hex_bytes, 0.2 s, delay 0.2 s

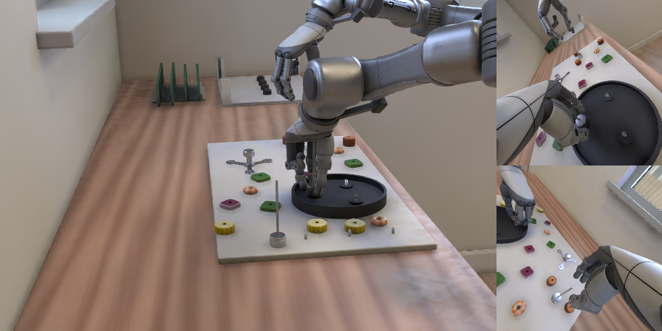R 100 332 1459, 0 100 0, -89 0 -46, 32, tips 15 27 134, 26 75 135, 7 75 135, -11 44 72. L 102 429 1137, 0 100 -2, 31 -2 -95, 28, tips 15 -29 134, 26 -72 135, 6 -73 135, -11 -44 69. Base. Camera 473, -1 32 95, 100 3 0

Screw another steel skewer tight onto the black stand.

808809800800800800B0A8008008008008008008008008008008008007FE80480080C8192C0BA5800800800800800800800800800800800800800800800
